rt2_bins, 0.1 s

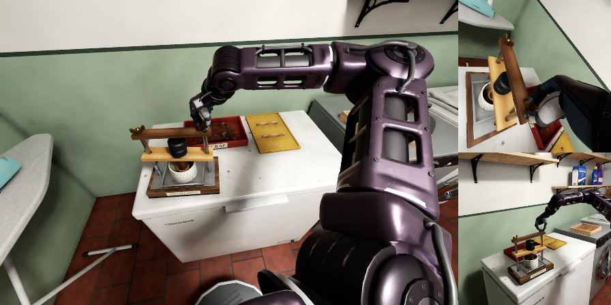R 504 -177 268, 0 0 -100, 97 24 0, 13, tips 13 25 104, 20 49 105, 6 53 104, -9 35 49, -19 35 44. Base. Head -30 46. Camera 120 -42 571, 59 -35 -73, -50 -86 0

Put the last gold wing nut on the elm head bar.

0 128 128 128 128 128 128 156 129 122 128 129 138 128 128 133 129 128 128 130 127 127 130 128 128 128 128 128
